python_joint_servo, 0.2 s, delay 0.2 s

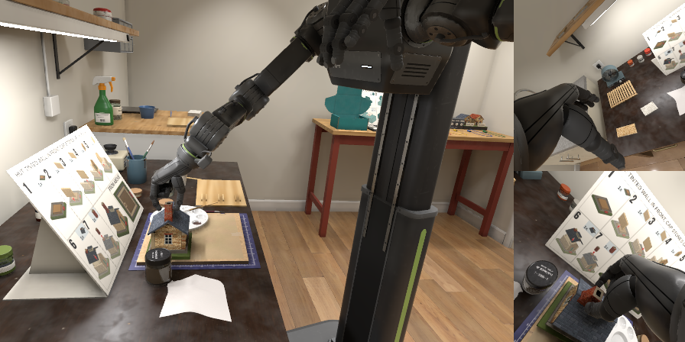R joints 41 13 -67 77 7 -78 77, 549 -45 139, -4 -1 -100, 95 -30 -3, 16, tips 12 19 105, 13 58 105, 5 37 60, -8 33 53, -18 33 48. L joints -58 81 78 132 79 -77 34, 399 375 486, 0 0 -100, -100 0 0, 81, tips 13 10 103, 18 -89 104, 3 -90 105, -11 -90 102, -24 -88 86. Torso joints 887. Base. Camera 667 704 478, -39 -87 -31, -92 39 7
right.servo_j([0.708, 0.230, -1.167, 1.343, 0.124, -1.353, 1.352])
right.gripper.move(0.016)
right.move_thumb(0.012, 0.019, 0.105)
right.move_index(0.013, 0.058, 0.105)
right.move_middle(0.005, 0.037, 0.060)
right.move_ring(-0.008, 0.033, 0.053)
right.move_little(-0.018, 0.033, 0.048)
left.servo_j([-1.014, 1.409, 1.360, 2.297, 1.380, -1.339, 0.585])
left.gripper.move(0.081)
left.move_thumb(0.013, 0.010, 0.103)
left.move_index(0.018, -0.089, 0.104)
left.move_middle(0.003, -0.090, 0.105)
left.move_ring(-0.011, -0.090, 0.102)
left.move_little(-0.024, -0.088, 0.086)
torso.move(0.887)
base.move(0.000, 0.000, 0.000)

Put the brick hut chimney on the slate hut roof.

right.servo_j([0.717, 0.239, -1.158, 1.380, 0.135, -1.387, 1.343])
right.gripper.move(0.018)
right.move_thumb(0.012, 0.018, 0.105)
right.move_index(0.012, 0.060, 0.105)
right.move_middle(0.005, 0.037, 0.062)
right.move_ring(-0.008, 0.033, 0.055)
right.move_little(-0.018, 0.033, 0.049)
